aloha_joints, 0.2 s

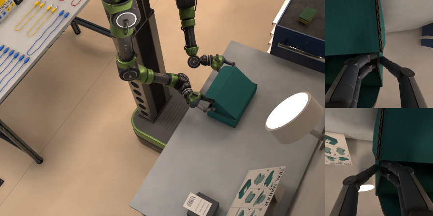R joints -46 -15 66 -98 -80 24, 438 -126 109, 98 13 -17, -17 97 -19, 0, tips 0 -8 144, 12 8 146, -12 4 144. L joints -51 -12 64 -94 -85 24, 435 107 109, 98 -12 -17, 15 97 19, 0, tips 0 8 144, 12 -8 146, -12 -4 145. Torso joints 807. Base. Camera 898 -977 1832, -35 36 -86, 84 53 -12
[-0.893, -0.216, 1.111, -1.641, -1.479, 0.421, 0.00, 0.000, 0.008, 0.144, 0.012, -0.008, 0.146, -0.012, -0.004, 0.145, -0.808, -0.257, 1.151, -1.704, -1.399, 0.427, 0.00, 0.000, -0.008, 0.144, 0.012, 0.008, 0.146, -0.012, 0.004, 0.144, 0.807, 0.000, 0.000, 0.000]

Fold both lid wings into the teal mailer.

[-0.899, -0.212, 1.108, -1.646, -1.483, 0.415, 0.00, 0.000, 0.008, 0.144, 0.012, -0.008, 0.146, -0.012, -0.005, 0.145, -0.812, -0.253, 1.146, -1.708, -1.401, 0.423, 0.00, 0.000, 0.015, 0.131, 0.012, -0.018, 0.131, -0.012, -0.003, 0.140, 0.807, 0.000, 0.000, 0.000]
